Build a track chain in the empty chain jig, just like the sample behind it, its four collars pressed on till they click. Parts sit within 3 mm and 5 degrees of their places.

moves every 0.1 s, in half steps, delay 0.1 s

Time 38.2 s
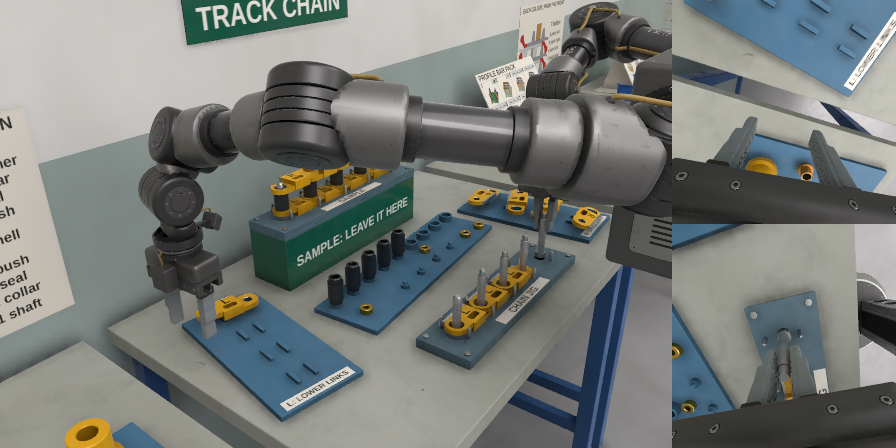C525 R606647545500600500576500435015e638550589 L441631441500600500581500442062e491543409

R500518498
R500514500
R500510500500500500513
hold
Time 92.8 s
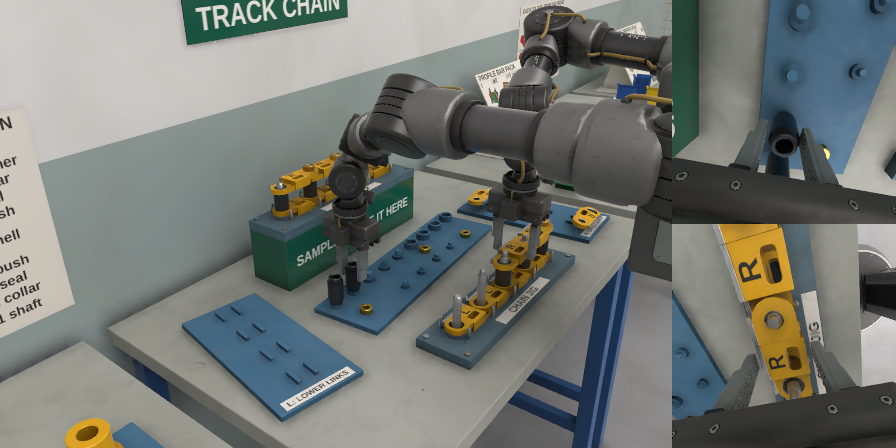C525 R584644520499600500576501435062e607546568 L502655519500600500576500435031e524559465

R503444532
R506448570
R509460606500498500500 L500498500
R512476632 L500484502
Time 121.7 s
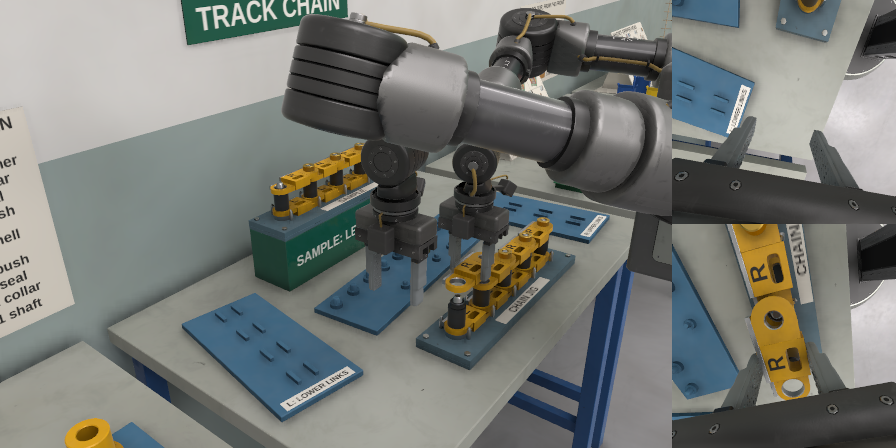C525 R555637485500600500576500435050e584545533 L518620442500600500576500435064e502529388

R502528498
R502528498500500502500
R502524498
R502518500
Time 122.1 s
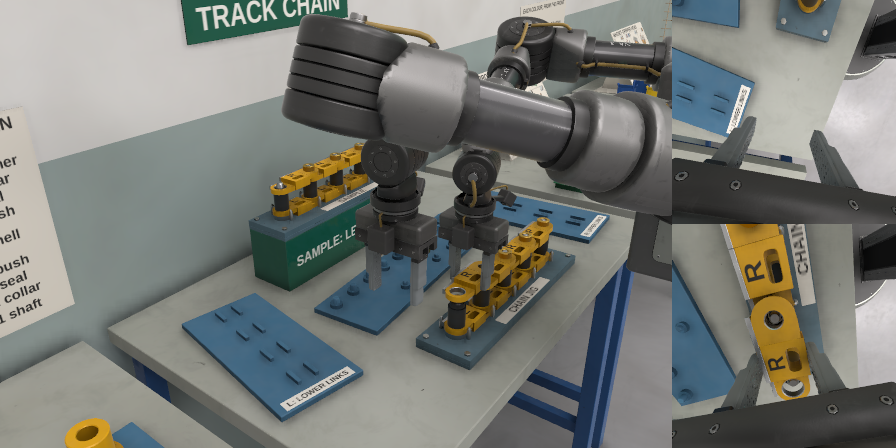C525 R555643485499600500576501435050e584550533 L517620442500600500576500435064e502529388

R500514500
R500512500
R502510500
R500508500500500500512
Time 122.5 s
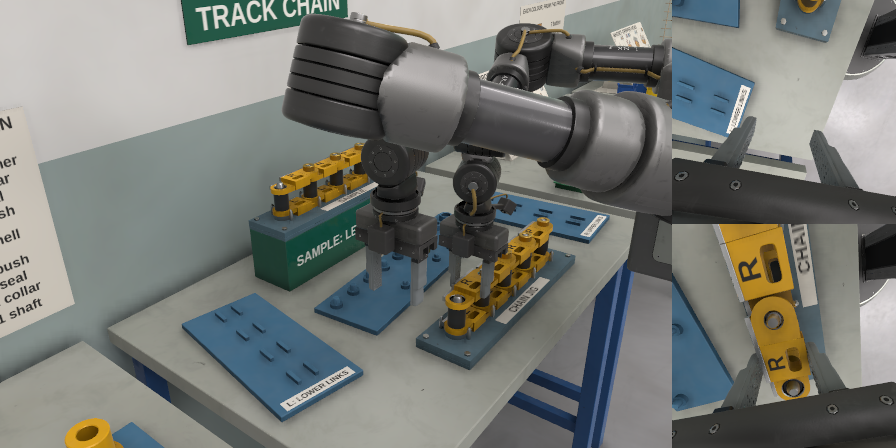C525 R555646485499600500576501435050e584552533 L518620442500600500576500435064e502529388

hold
hold
hold
R502498500 L500500500
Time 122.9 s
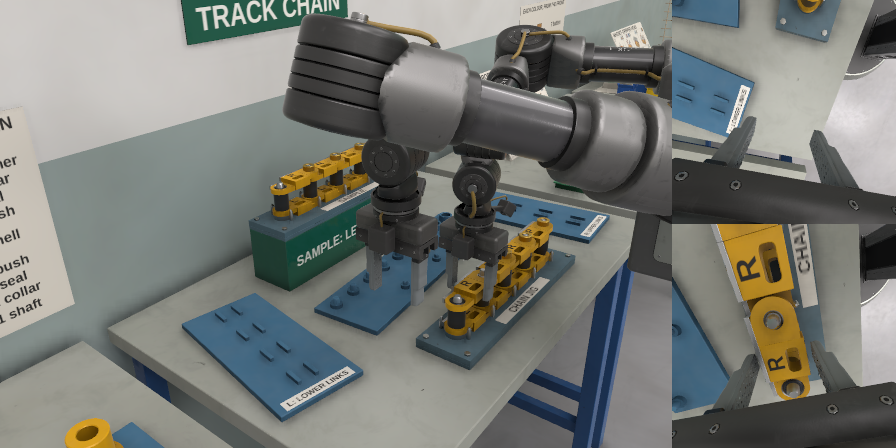C525 R555647485499600500576501435062e584552533 L518620442500600500576500435064e501529388

R502484500
R500466502
R498446512500496500500
R497434528500490500500e515444522
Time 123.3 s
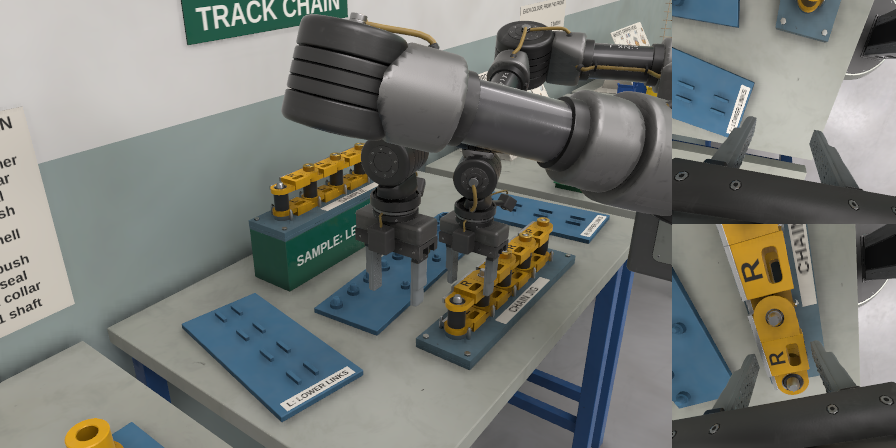C525 R555642486499600500577501436062e584549534 L518620442500600500576500435064e502529388

R492442566500478500500e527444545
R487464604500468500476e536456563
R484490630500460498500
R482508637500456498500
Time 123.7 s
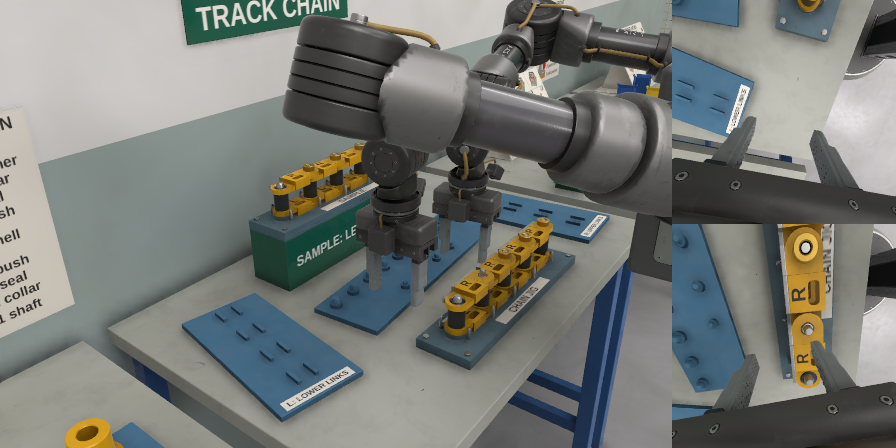C525 R553634502499600500587501451062e590540544 L518620442500600500576500435064e502529388

R482522636500454500500
R482530636500454500500
R482538632500456500500
R482544634502456500500
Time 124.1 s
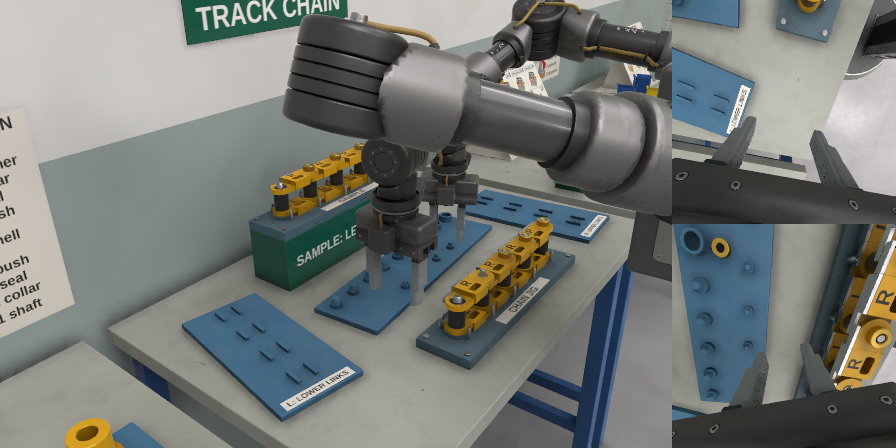C525 R549639528500600499598500479038e597542556 L518620442500600500576500435064e502529388

R482550630502458500500e515524526
R482554626502458502500
R484562616500462502500e507550518
R487564598500466502500e504564510
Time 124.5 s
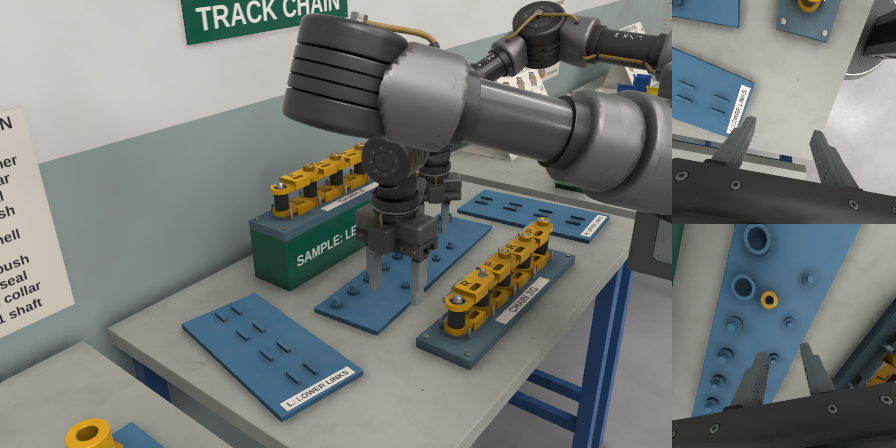C525 R546649552500600500600500506038e599548560 L518620442500600500576500435064e501529388

R492558566502478500500e498564506
R495544534502488500500e496548498
R498524510
hold
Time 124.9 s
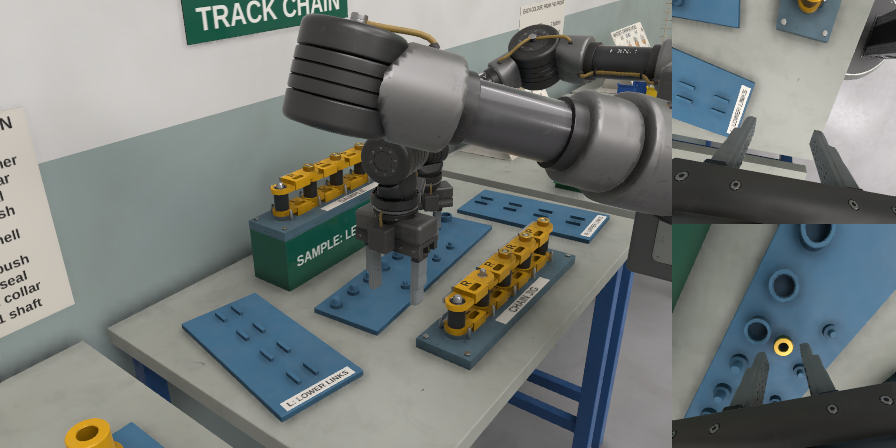C525 R545658561501600499599499517038e599558560 L518620442500600500576500435064e502529388

hold
hold
hold
R500510500
R498520498500500502500
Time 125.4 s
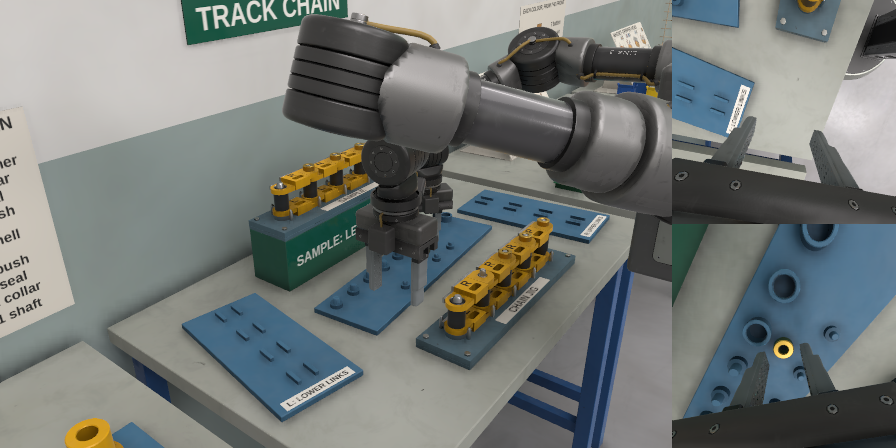C525 R545658561500600500599500517038e599558560 L518620442500600500576500435064e502529388

R500528498
R500528498
R500520500
R500512500500500500462
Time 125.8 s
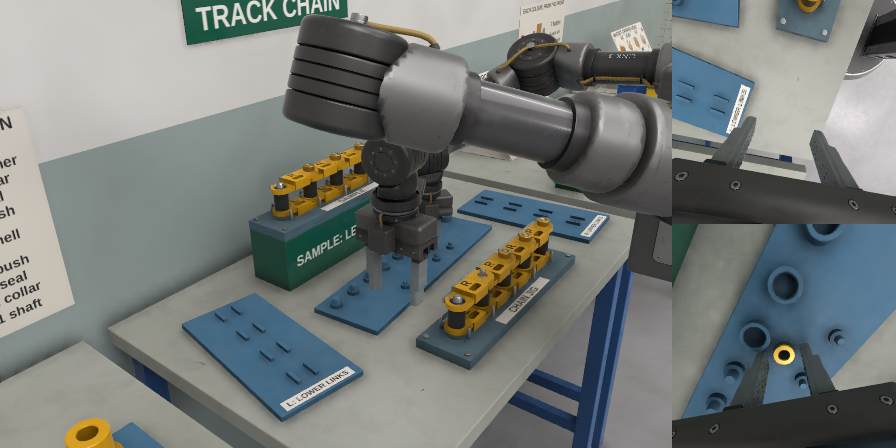C525 R545663561500600500599500517038e599562560 L518620442500600500576500435064e502529388

hold
hold
hold
R500496500
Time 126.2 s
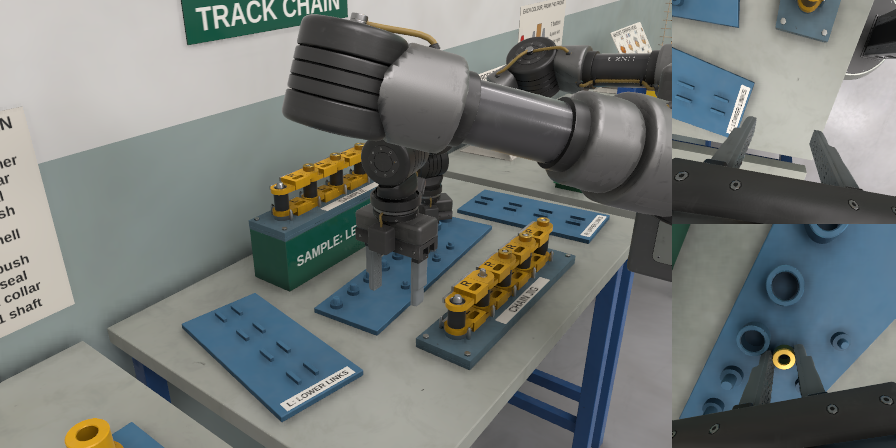C525 R545664561500600500599500517025e599562559 L518620442500600500576500435064e502529388

R500482500
R500464498
R502448492500502500500
R507440480500506500500
